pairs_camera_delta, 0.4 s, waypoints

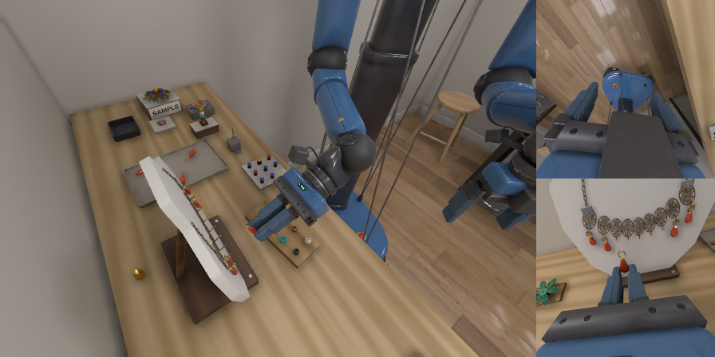R -16 93 451, -78 63 0, -52 -64 57, 14. L 408 76 481, -4 67 74, -99 -13 6, 94. Base. Camera 509, 4 -67 -74

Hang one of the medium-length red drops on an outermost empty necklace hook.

R: position x=-11 y=+14 z=-4 rotation rx=+1.0 ry=-2.2 rz=-1.5 grip=-14 | L: position x=+0 y=+0 z=+0 | base forward=+0 left=+0 turn_left=+0.0
